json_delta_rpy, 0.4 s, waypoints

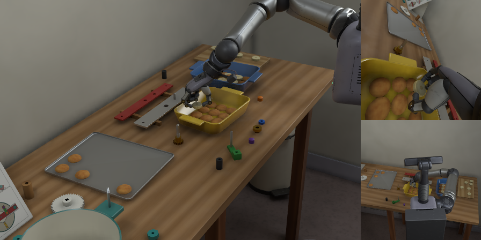R 527 52 52, 0 0 -100, 90 44 0, 18, tips 13 17 90, 14 59 92, 6 36 60, -8 34 53. Base. Camera 131 1431 822, 27 -83 -49, -95 -30 -3

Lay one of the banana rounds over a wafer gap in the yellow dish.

{"arm": {"position": {"x": -2.3, "y": 3.6, "z": -32.8}, "grip": 0.21, "thumb": {"thumb_x": 0.0, "thumb_y": 0.5, "thumb_z": -0.3}, "index": {"index_x": 0.0, "index_y": -1.4, "index_z": -0.4}, "middle": {"middle_x": 0.0, "middle_y": -0.1, "middle_z": 0.5}, "ring": {"ring_x": 0.0, "ring_y": 0.0, "ring_z": 0.7}}}
